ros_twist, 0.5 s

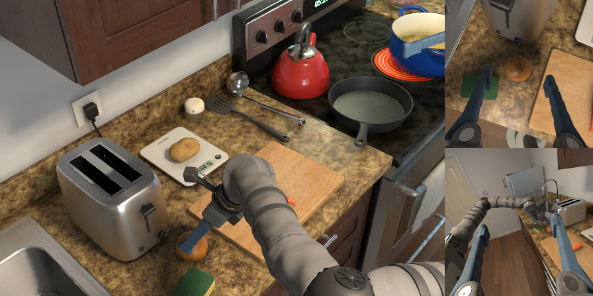R 341 -53 437, 32 95 -7, 94 -33 -10, 124. L 650 352 111, 50 4 -87, 9 -100 0, 105. Camera 138 899 981, 47 -59 -65, -80 -59 -4

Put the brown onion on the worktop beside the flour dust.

right_twist: {linear: {x: 0.000, y: 0.000, z: 0.000}, angular: {x: 0.00, y: 0.00, z: 0.00}}
right_gripper: {position: 0.124}
left_twist: {linear: {x: 0.049, y: 0.004, z: -0.117}, angular: {x: 0.00, y: 0.00, z: 0.00}}
left_gripper: {position: 0.105}
